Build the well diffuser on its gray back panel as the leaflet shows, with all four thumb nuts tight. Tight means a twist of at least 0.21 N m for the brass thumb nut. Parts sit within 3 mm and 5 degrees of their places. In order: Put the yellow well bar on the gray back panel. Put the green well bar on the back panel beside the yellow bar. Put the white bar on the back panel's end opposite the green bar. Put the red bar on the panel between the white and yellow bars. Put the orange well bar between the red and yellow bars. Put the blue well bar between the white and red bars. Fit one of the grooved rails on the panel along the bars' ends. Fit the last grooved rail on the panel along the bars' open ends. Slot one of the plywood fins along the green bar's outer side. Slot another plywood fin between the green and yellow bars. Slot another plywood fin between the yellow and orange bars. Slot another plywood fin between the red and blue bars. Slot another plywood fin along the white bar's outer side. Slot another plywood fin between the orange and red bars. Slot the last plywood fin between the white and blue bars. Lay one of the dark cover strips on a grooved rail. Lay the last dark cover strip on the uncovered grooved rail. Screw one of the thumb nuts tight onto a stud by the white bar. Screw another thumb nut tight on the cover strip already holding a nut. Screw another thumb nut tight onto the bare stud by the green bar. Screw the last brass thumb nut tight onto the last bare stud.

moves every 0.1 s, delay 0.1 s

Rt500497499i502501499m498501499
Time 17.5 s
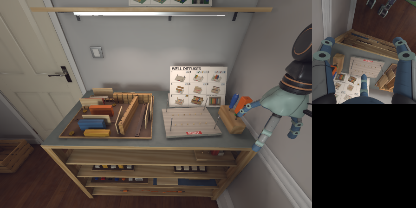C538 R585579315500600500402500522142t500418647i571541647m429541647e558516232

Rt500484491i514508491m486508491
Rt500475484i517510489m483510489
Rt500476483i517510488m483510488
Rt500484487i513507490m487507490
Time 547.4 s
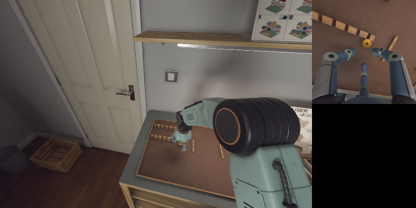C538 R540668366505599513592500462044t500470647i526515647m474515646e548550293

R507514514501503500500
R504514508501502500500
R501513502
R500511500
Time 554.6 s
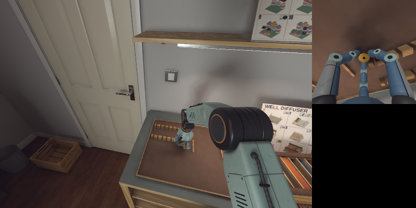C538 R545676369500600500465500594022t500481646i517509646m483509646e551560300

R500491500i491495496
R500488499
R500485499
R501479500
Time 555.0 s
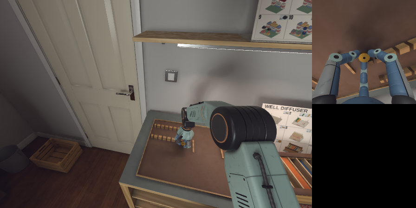C538 R545671368500600500465500594022t500481645i517509646m483509646e551557298

R505474499500498500500
R520475496500492500500
R537480492500487500500
R547485490499484500500
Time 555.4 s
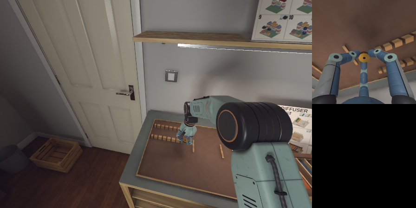C538 R551662367499600500458500591022t500481645i517509646m483509646e556551294

R550486489500482500500
R551487489500481499500
R551488489500481499500
R551489489500481500500
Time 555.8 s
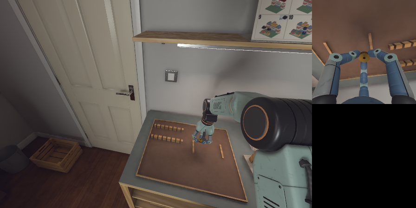C538 R576655362499600500432500573022t500481645i517509646m483509646e566546289

R552489489500481500500
R552489488500481499500
R552489488500481499500
R551489489500481499500
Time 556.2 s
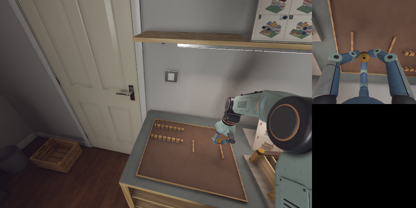C538 R596651358499600500415499553022t500481645i517509646m483509646e576544285

R551489489499481499500
R551489489500481500500
R551489489500481500500
R551489489500481499500
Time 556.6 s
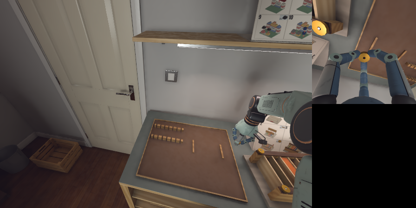C538 R619646353498600500404498526022t500481645i517509646m483509646e586546282

R551489489500481499500
R551489489500481500500
R551489489500481500500
R551489489500481499500
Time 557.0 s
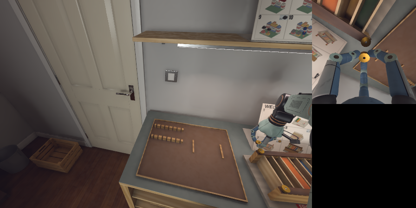C538 R645641347498600500400498493022t500481645i517509646m483509646e597551281

R552490488500481499500
R550492489500482500500
R546494490500484500500
R538497492500486499500
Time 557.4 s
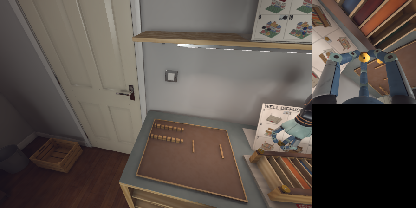C538 R664637343498600500405498469022t500481645i517509646m483509646e609561280

R530500493500489499500
R519504496500493500500
R509506498501496500500
R503504500i491494495m508497497
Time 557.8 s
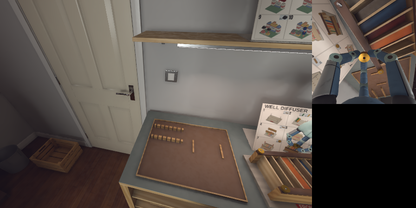C538 R676638341498600500410498456022t500481645i517509646m483509646e615569280

hold
R500500500
hold
Rt500504498i492496496m506497497
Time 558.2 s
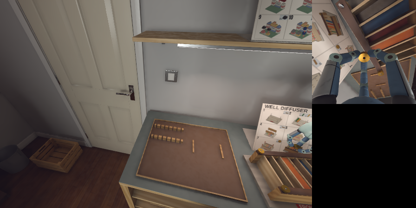C538 R676638341498600500411499455022t500481645i517509646m483509646e615569280

R500500500t500503498i494497497m504498498
B500498500
B500493501
B499487502
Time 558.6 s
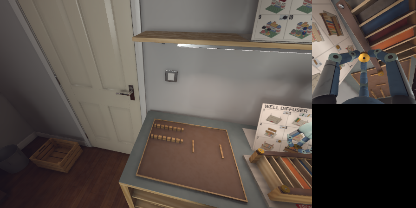C538 R676638341499600500411499455023t500481645i517509646m483509646e616569280

B498480502
B498475503
B498471504
B498468504
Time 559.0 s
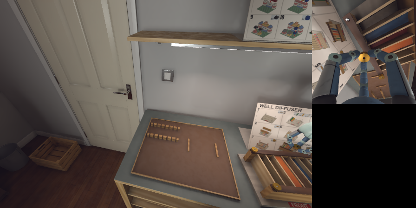C538 R676638341498600500411499455023t500481645i517509646m483509646e613569280

B498467504
B498468504
B498469503
B498472503
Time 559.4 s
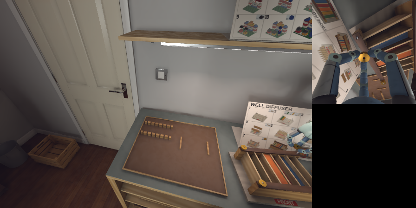C538 R676638341498600500411499455023t500481645i517509646m483509646e613569280

B499477503
B499483502
B499490501
hold
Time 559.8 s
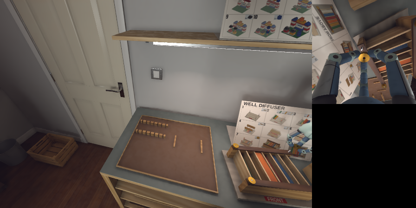C538 R676639341498600500411498455023t500481645i517509646m483509646e614569280

hold
hold
hold
hold
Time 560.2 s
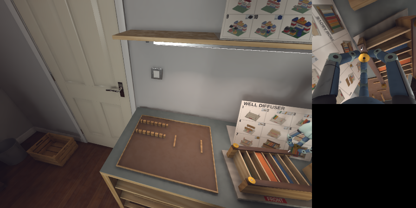C538 R676638341498600500411499455023t500481645i517509646m483509646e615569280

R501507503
R500514506500500499500
R500516506
R500513503
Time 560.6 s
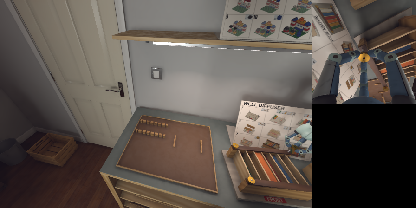C538 R676644342499600500411499455023t500481645i517509646m483509646e615572281

R500510501
R500507501
R500505501
R500505500
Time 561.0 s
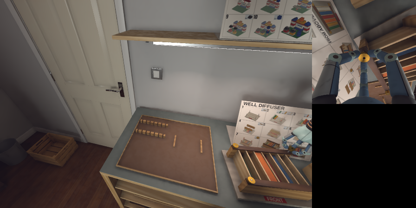C538 R676647343499600500411499455023t500481645i517509646m483509646e615573282

hold
hold
hold
R500502500
R500504500
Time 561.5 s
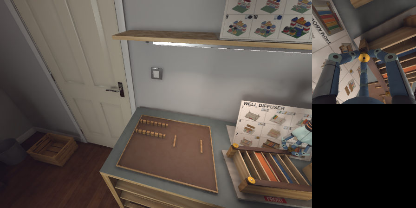C538 R676648343499600500411499455023t500481645i517509646m483509646e616573282

R500504500
R500503500499504500500
R500502500499523499500
R500501500500542499500
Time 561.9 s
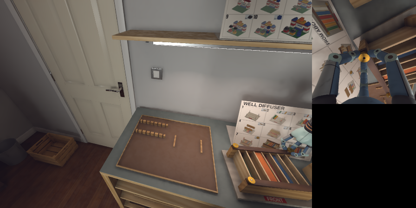C538 R676649343500600499405500469023t500480645i517509646m483509646e615574282

R500499499501551499500i492498497m504497498
R500500499501553500500t500505499i491497497m505496498
R499500499500554500500t500506498i490496496m506495497
R499500499500554499500m508495497
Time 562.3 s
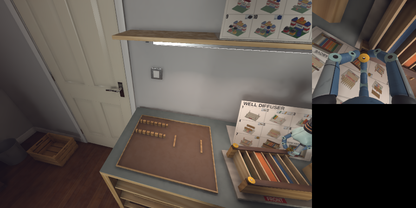C538 R676649343500600500411500546023t500481645i516509646m482509646e615573282

R499500500500554499500
R499500500500553500500i492495496m509496496
R499500500501553500500
R499500500501552499500
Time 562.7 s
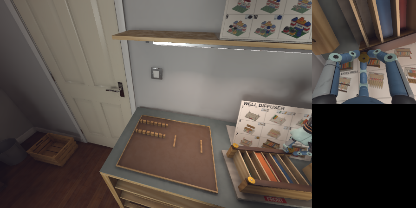C538 R676649343501600499464501593022t500481645i516509645m482508646e615572282

R498500499500553500500
R498500500500554500500
R499500500500554500500
R498500500501553499500
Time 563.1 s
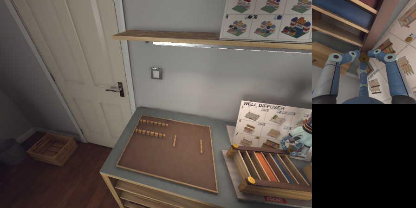C538 R676650343501600498543501590022t500481645i516509645m482509646e615573283

R498500500501554499500
R498500501500554500500
R499500501500553500500
R499500501501553500500
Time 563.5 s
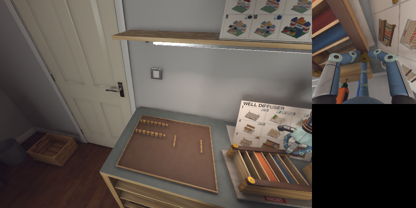C538 R676650343501600497595500531022t500482645i516510646m482510646e615575283

R499500501501553499500
R499500501500553499500
R499500501500553500500
R499500501501554500500
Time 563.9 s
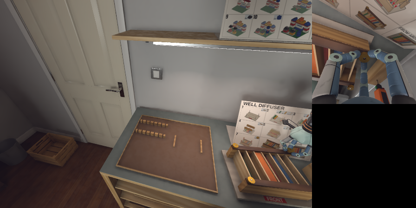C538 R676650343500600497583499444022t500482645i517510646m483510646e615576283

R499500501501554499500
R499500501501553499500
R500500501501553500500
R500500500500553500500
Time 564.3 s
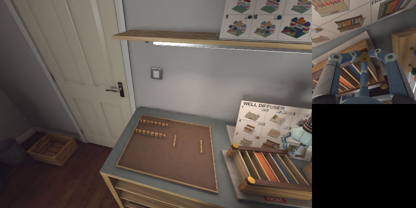C538 R676650343499600499515499401022t500482645i518509646m484510646e616576283

R500500500500553500500
R500500500500549499500
R500500500500531499500
R499500501500511500500
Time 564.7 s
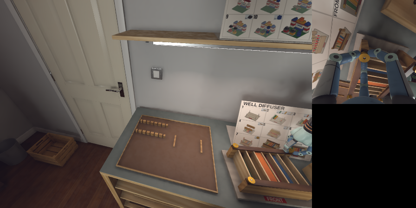C538 R676650343499600499453499412022t500481645i518509646m484509646e616575283

Rt500504499i491497496m505496498
R500500500t500503499m503496499
R500500500500500500500i493498497m503497499
R500499500t500501499i498499499m502499499
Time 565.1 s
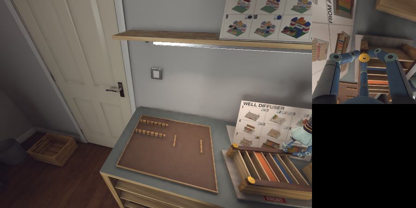C538 R676650343499600499449499414023t500481645i517509646m483509646e616575283

R499498500500496500500t500499499i501500500m500501499
R499498500500477500500t500497500i503501500m498502500
R499498500500457500500t500497500i503501500m497502500
R499500500500449501500i502501500
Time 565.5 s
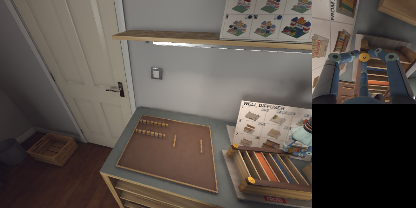C538 R676649343499600499481499402028t500478645i521511646m482511646e616574283

R500500500499448501500
R501500500499447500500
R500500500500446501500t500499501i501501500m498501500
R500500500500447501500t500498501
